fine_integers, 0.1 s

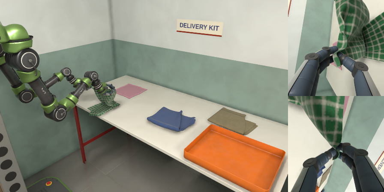R 682 -164 1015, 89 6 -45, 41 35 84, 0, tips 0 -4 145, 12 5 146, -12 3 147. L 669 89 991, 81 -50 -31, -37 -1 -93, 0, tips 0 3 145, 12 -4 147, -12 -4 147. Base. Camera -308 -1394 1704, 67 61 -43, 67 -74 -2
68192,-16421,101540,11858,17843,7959,0,0,-389,14459,1152,450,14643,-1152,276,14688,66858,8918,99101,-12707,18305,-14811,0,0,346,14531,1152,-390,14718,-1152,-388,14710,0,0,0

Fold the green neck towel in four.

68998,-17270,103938,13318,16746,8828,0,0,2203,12780,1151,-1645,13523,-1152,-1965,13465,68528,10198,102773,-12797,18536,-14918,0,0,-2344,12791,1152,1919,13412,-1152,1902,13443,-2,-4,0
